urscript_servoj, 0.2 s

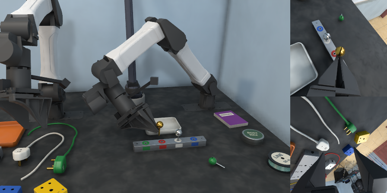R joints -6 -17 123 47 88 36, 334 -298 113, 45 -2 -89, 60 75 28, 75. L joints 68 44 77 82 130 -53, 319 32 63, 48 53 -70, 77 -64 4, 3. Camera 969 -110 439, -91 15 -38, 16 99 1
servoj([-0.1044, -0.2934, 2.1490, 0.8239, 1.5415, 0.6308]) # right
rq_move(0) # right
servoj([1.1787, 0.7669, 1.3505, 1.4333, 2.2738, -0.9189]) # left
rq_move(246) # left

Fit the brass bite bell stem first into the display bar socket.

servoj([1.1779, 0.7720, 1.4062, 1.3980, 2.2649, -0.9552]) # left
rq_move(255) # left
